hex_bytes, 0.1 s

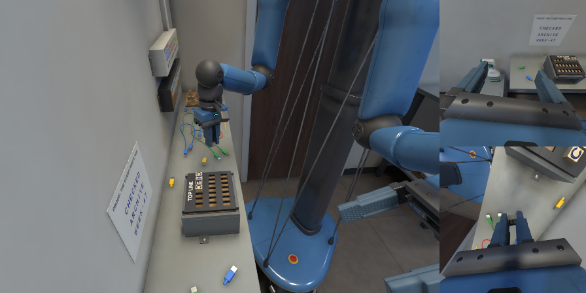R -39 419 601, -2 100 -1, -80 -2 -61, 17. L 173 260 146, -90 42 -6, 1 16 99, 94. Base. Camera 552, -2 59 80, 100 3 0

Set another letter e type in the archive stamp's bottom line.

92B8527D17ED81D961DBF800800800800800800000800800800
